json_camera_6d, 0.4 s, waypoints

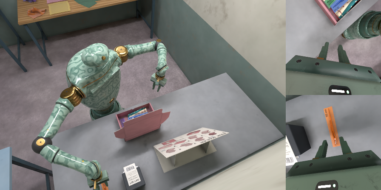R -244 552 1018, 11 76 63, -93 30 -20, 40. L 102 -47 1308, -15 67 73, -85 -46 25, 30. Base. Camera 2039, 1 -55 -84
{"right": {"position": [-0.244, 0.552, 1.018], "rotation": [0.347, 0.568, -0.746, -0.931, 0.303, -0.202], "gripper": 0.040}, "left": {"position": [0.102, -0.047, 1.308], "rotation": [-0.501, 0.583, -0.639, -0.852, -0.463, 0.246], "gripper": 0.030}, "base": [0.000, 0.000, 0.000]}

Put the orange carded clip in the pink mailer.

{"right": {"position": [-0.242, 0.557, 1.019], "rotation": [0.348, 0.568, -0.746, -0.931, 0.301, -0.205], "gripper": 0.037}, "left": {"position": [0.102, -0.047, 1.308], "rotation": [-0.501, 0.584, -0.639, -0.852, -0.463, 0.246], "gripper": 0.030}, "base": [0.000, 0.000, 0.001]}
